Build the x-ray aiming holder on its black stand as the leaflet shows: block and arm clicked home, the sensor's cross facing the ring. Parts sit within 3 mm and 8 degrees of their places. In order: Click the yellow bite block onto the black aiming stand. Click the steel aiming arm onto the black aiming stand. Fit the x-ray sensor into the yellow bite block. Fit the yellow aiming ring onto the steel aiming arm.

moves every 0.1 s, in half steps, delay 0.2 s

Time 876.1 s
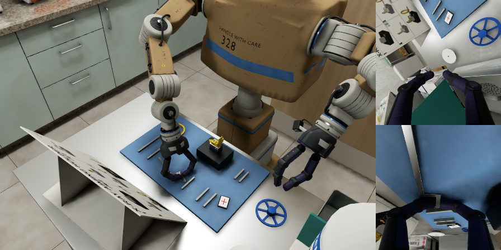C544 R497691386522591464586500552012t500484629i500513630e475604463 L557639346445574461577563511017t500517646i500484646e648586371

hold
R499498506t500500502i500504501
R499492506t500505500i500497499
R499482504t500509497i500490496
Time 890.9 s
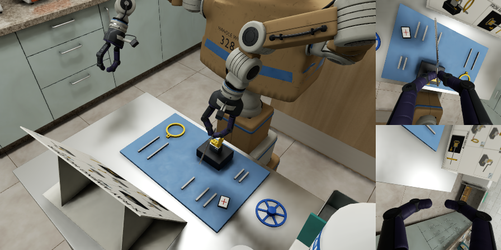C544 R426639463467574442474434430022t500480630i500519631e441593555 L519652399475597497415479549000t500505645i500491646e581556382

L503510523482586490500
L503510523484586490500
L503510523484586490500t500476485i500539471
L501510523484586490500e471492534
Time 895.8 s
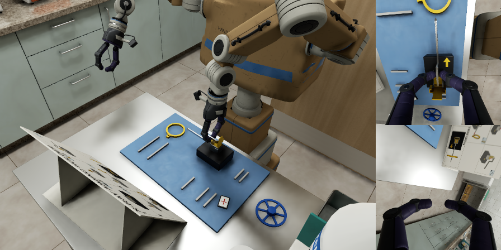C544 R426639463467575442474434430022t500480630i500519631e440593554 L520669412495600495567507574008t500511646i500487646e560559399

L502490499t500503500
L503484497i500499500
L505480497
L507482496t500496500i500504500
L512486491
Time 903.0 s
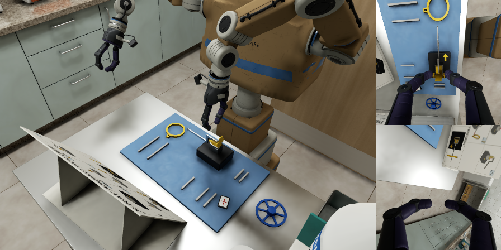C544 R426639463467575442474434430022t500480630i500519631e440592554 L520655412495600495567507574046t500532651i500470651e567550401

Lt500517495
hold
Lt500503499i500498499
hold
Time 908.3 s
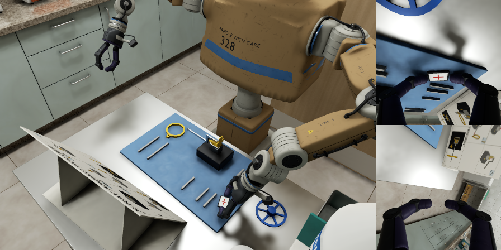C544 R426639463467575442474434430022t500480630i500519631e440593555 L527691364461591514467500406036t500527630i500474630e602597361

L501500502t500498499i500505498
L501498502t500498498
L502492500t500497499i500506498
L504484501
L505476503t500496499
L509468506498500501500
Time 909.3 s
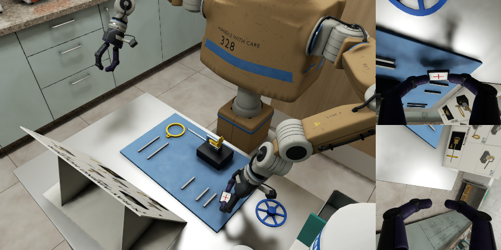C544 R426639463467575442474434430022t500480630i500519631e440593555 L529682366458590512467497406034t500526630i500475630e609591361

L509480506t500497499i500505499
L503492503500500500500
Li500504498
hold
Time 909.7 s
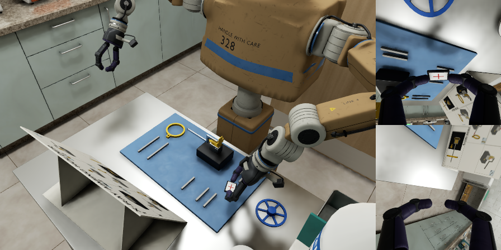C544 R426639463467575442474434430022t500480630i500519631e440593555 L531676367456589510467494406034t500526630i500475631e612588361

hold
hold
hold
L501498502
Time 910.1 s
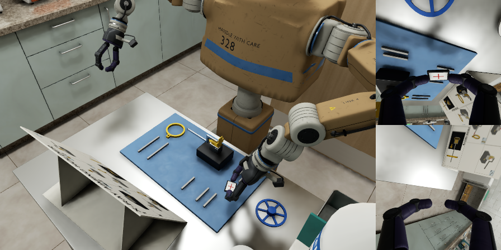C544 R426639463467575442474434430022t500480630i500519631e440593555 L531676367457590510467494406034t500526630i500475630e612588361

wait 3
L487500511500498500500
L470502524502494500500
L450504539502488499500
L434504552500484498500
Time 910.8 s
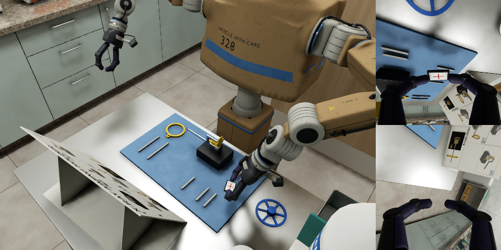C544 R426639463467575442474434430022t500480630i500519631e440593555 L529676369457590510468495405034t500526630i500475630e609589361

L426506559500484498500
L425506556502484499500
L422506560502482499500e402506532
L425506558502482500500i500505498e404508539
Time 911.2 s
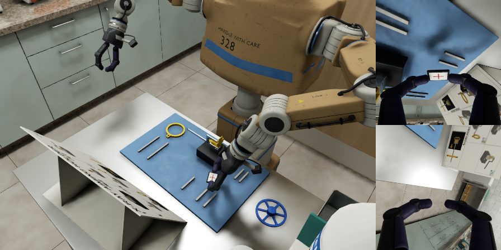C544 R426639463467575442474434430022t500480630i500519631e440593554 L514678379457590506478496402034t500526630i500475630e591591364

L425506558502482500500t500496498i500506498e411510545
Re500496500 L427506557502484500500i500507497
L432504552502486500500t500495498i500508497
L439504547502486500500t500494498i500509497
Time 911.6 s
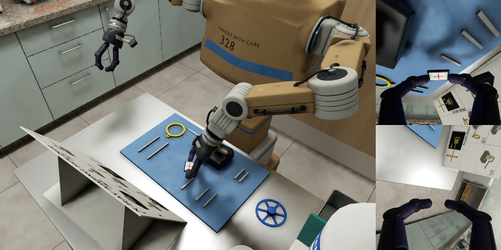C544 R426639463467575442474434430022t500480630i500519631e440593555 L497680392458591503491499400034t500526630i500475630e571592373

L461520534500490500500i500510496
L479530518500494502500t500493497
L494534507
L502530500t500495498i500507498
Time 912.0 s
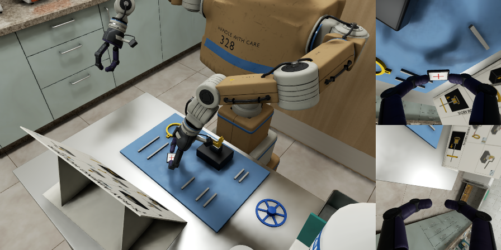C544 R426639463467575442474434430022t500480630i500519631e440592555 L486683400458591500500500400034t500526630i500475630e561597381

L504522499t500497499i500505499
L504516501t500498499i500504499
L504508501t500499500i500501500
Lt500501500i500499500
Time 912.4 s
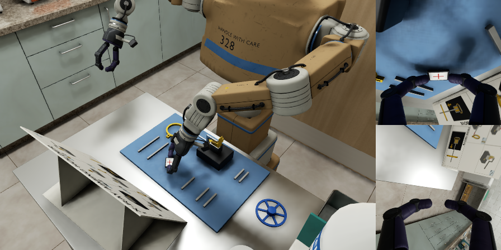C544 R426639463467575442474434430022t500480630i500519631e440592555 L485690400458591500501500400034t500526630i500475631e560601382

L504500499t500503500i500496500
Lt500506501i500494500
Lt500507501i500492500
hold
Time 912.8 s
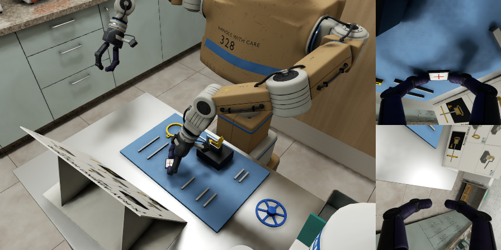C544 R426639463467575442474434430022t500480630i500519631e440592555 L485690400457591500501500400038t500528630i500474630e560601382

Li500497500
Lt500503500
L502490500
L502480500t500502499
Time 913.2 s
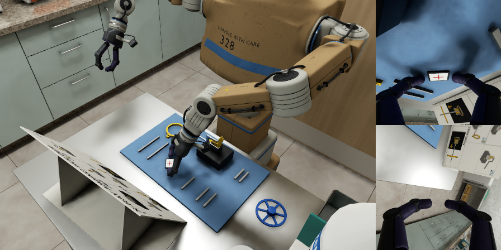C544 R426639463467575442474434430022t500480630i500519631e440592555 L485690400457591499501500400049t500533631i500467630e560601382

L502470500t500499499
L504464501t500498500
L504466501
L502472500
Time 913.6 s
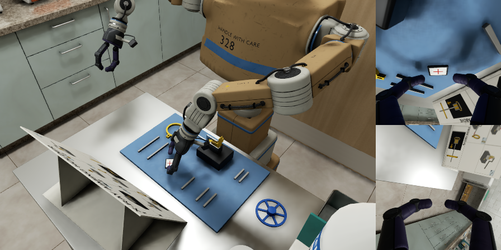C544 R426639463467575442474434430022t500480630i500519631e440592555 L485685400457590500501500400050t500534630i500467630e561598381

L502482500
hold
hold
hold
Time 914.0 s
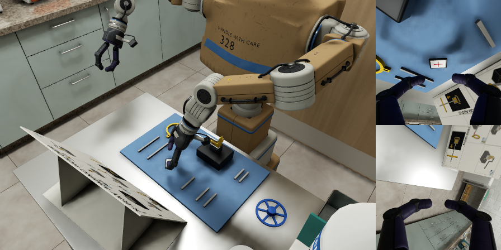C544 R426639463467575442474434430022t500480630i500519631e440592555 L485682400457590500501500400049t500533630i500467630e561596381

R515504489505492505500t500490500i500509499 L517490490500494500500
R528512478510482511500 L532478477501488502500
R546520462517470514500t500492500i500508500 L554466462501480504500
R560528446522458520500i500504500 L572458449503472507500e564470454
R571536437525448522500e483480406 L582450439502466509500
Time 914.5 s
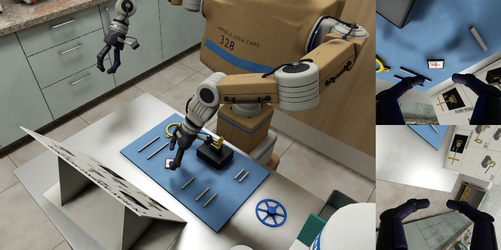C544 R430641460468576443484437424037t500472630i500526630e438591547 L489679397456590497507500400049t500533630i500467630e567593376

R575540434527442525500e490474397 L587446434504464509500
R578542432527438527500e498478387 L592444431504462509500
R578542430525438524500 L592446433504464509500
R576540432524438522500 L590446433504464511500
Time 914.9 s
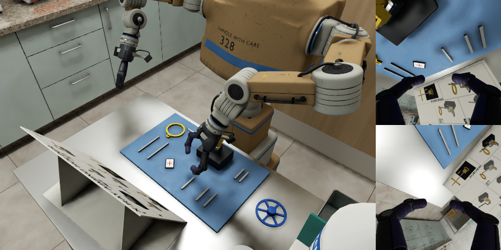C544 R445650446476582447526453416041t500471630i500528631e436587525 L507668383452587487532504405049t500533630i500467630e587586366

R578542430522434522500 L590442431505464514500
R578542432520434521500 L590444433505464514500
R578542432518434521500 L590446433505464514500
R578542430516432518500e543514405 L590444433505464515500e619496510
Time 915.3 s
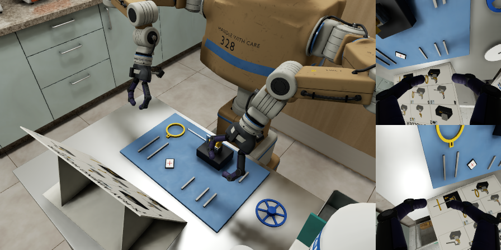C544 R461660431486587453569475433041t500471630i500528631e440589502 L526657369449583477554511417049t500533630i500467630e611583362

R575540434515434516500e547512415 L587446434505466515500e615504519
R568538438511438515500e549522425 L582448439506468516500e607514525
R558534448507446512500e545526439 L572454447505474514500e588520527
R541532458504460509500 L552464461504480511500e562516523
